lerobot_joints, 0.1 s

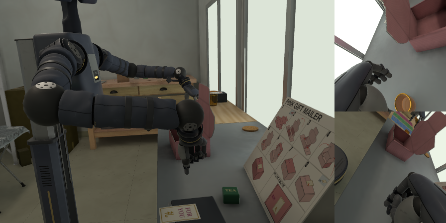R joints 28 72 -37 86 113 -73 -81, 448 -407 104, 0 2 -100, 18 98 2, 0, tips 21 45 80, 18 48 125, 6 44 74, -10 40 66, -22 39 60. L joints 53 62 -59 88 96 -54 -40, 561 317 122, 3 0 -100, -59 81 -1, 74, tips 15 -2 124, 21 -92 126, 4 -92 125, -13 -92 122, -28 -94 107. Torso joints 738. Base. Camera 380 -1100 442, 3 97 -22, 100 -4 -6
{"right_j1.pos": 28.0, "right_j2.pos": 72.1, "right_j3.pos": -36.6, "right_j4.pos": 86.5, "right_j5.pos": 112.8, "right_j6.pos": -72.9, "right_j7.pos": -81.0, "right_grip.pos": 0, "right_thumb_x.pos": 20.7, "right_thumb_y.pos": 44.6, "right_thumb_z.pos": 80.0, "right_index_x.pos": 17.6, "right_index_y.pos": 47.8, "right_index_z.pos": 124.6, "right_middle_x.pos": 5.9, "right_middle_y.pos": 43.7, "right_middle_z.pos": 74.3, "right_ring_x.pos": -10.2, "right_ring_y.pos": 40.5, "right_ring_z.pos": 66.2, "right_little_x.pos": -22.0, "right_little_y.pos": 38.9, "right_little_z.pos": 60.0, "left_j1.pos": 52.5, "left_j2.pos": 61.8, "left_j3.pos": -59.3, "left_j4.pos": 87.9, "left_j5.pos": 95.5, "left_j6.pos": -54.4, "left_j7.pos": -40.1, "left_grip.pos": 78, "left_thumb_x.pos": 14.8, "left_thumb_y.pos": -2.3, "left_thumb_z.pos": 123.9, "left_index_x.pos": 21.0, "left_index_y.pos": -91.7, "left_index_z.pos": 125.5, "left_middle_x.pos": 3.8, "left_middle_y.pos": -91.8, "left_middle_z.pos": 125.0, "left_ring_x.pos": -12.9, "left_ring_y.pos": -92.4, "left_ring_z.pos": 121.7, "left_little_x.pos": -27.5, "left_little_y.pos": -93.8, "left_little_z.pos": 107.4, "t1.pos": 737.7, "forward.pos": 0.0, "left.pos": 0.0, "turn_left.pos": 0.0}

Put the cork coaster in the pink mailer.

{"right_j1.pos": 28.1, "right_j2.pos": 72.0, "right_j3.pos": -36.8, "right_j4.pos": 86.5, "right_j5.pos": 112.5, "right_j6.pos": -72.9, "right_j7.pos": -80.8, "right_grip.pos": 0, "right_thumb_x.pos": 20.7, "right_thumb_y.pos": 44.6, "right_thumb_z.pos": 79.8, "right_index_x.pos": 17.7, "right_index_y.pos": 47.0, "right_index_z.pos": 124.6, "right_middle_x.pos": 5.7, "right_middle_y.pos": 43.9, "right_middle_z.pos": 74.4, "right_ring_x.pos": -10.2, "right_ring_y.pos": 40.5, "right_ring_z.pos": 66.2, "right_little_x.pos": -21.9, "right_little_y.pos": 38.9, "right_little_z.pos": 59.9, "left_j1.pos": 54.9, "left_j2.pos": 56.5, "left_j3.pos": -60.6, "left_j4.pos": 84.1, "left_j5.pos": 87.2, "left_j6.pos": -51.7, "left_j7.pos": -27.8, "left_grip.pos": 83, "left_thumb_x.pos": 14.8, "left_thumb_y.pos": -0.3, "left_thumb_z.pos": 123.9, "left_index_x.pos": 21.0, "left_index_y.pos": -93.7, "left_index_z.pos": 125.5, "left_middle_x.pos": 3.8, "left_middle_y.pos": -93.8, "left_middle_z.pos": 125.0, "left_ring_x.pos": -12.9, "left_ring_y.pos": -94.4, "left_ring_z.pos": 121.7, "left_little_x.pos": -27.5, "left_little_y.pos": -94.9, "left_little_z.pos": 107.4, "t1.pos": 737.7, "forward.pos": 0.0, "left.pos": 0.0, "turn_left.pos": 0.0}
